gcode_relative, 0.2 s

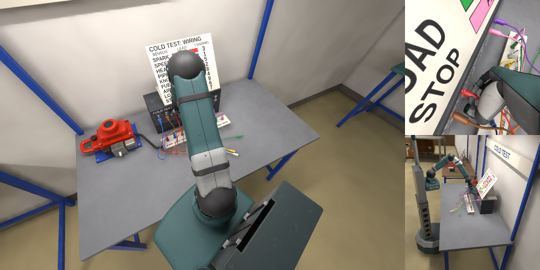R 583 -241 123, 57 37 -73, -28 -75 -60, 1, tips 17 35 106, 18 57 108, 7 45 63. Base. Head -46 54. Camera -10 121 849, 42 -42 -80, -71 -70 0

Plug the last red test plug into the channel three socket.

G91 G1 X-4.7 Y1.4 Z-0.1 A0.0 B0.0 C0.0 S0.0
M100 (thumb) -3.1 -12.2 5.9
M100 (index) -3.1 12.7 8.6
